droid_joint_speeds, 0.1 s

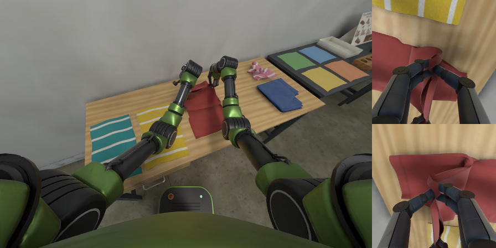R joints 0 47 66 20 -68 155, 808 -178 938, 14 6 -99, -90 -42 -15, 0, tips 0 -5 141, 12 8 145, -12 9 145. L joints -24 46 68 -32 -84 -135, 732 4 938, 6 3 -100, 90 44 7, 0, tips 0 5 141, 12 -8 145, -12 -8 145. Torso joints 538. Base. Head 0 57. Camera 106 -1 1530, 54 0 -84, 0 -100 0

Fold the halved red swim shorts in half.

[-0.02, 0.09, -0.41, 0.13, 0.44, -0.14, 1.00, 0.000, 0.000, 0.000, 0.000, 0.000, 0.000, 0.000, 0.000, 0.000, 0.08, 0.11, -0.41, 0.01, 0.29, 0.10, 1.00, 0.000, 0.000, 0.000, 0.000, 0.000, 0.000, 0.000, 0.000, 0.000, 0.000, 0.000, 0.000, 0.00, 0.00, 0.00]
